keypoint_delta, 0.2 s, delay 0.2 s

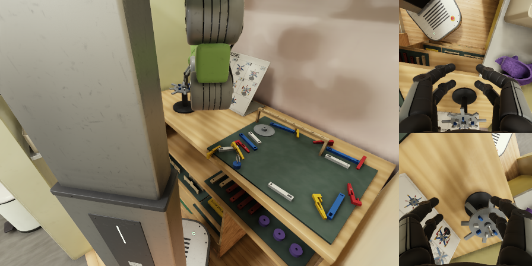R -6 384 933, 0 100 -2, -99 0 -17, 97, tips 19 -58 146, 18 55 146, -18 57 147, -18 -55 146. L -260 401 812, 8 99 9, -73 0 68, 38, tips 18 27 147, 18 -27 147, -18 -27 147, -18 27 147. Base. Camera 558, 0 60 80, 100 0 0

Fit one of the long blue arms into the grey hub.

R618512451473499504531500494t500511500i500481500m500483500r500519500 L501500501499500499500501500t500500500i500500500m500500500r500500500 B500500500
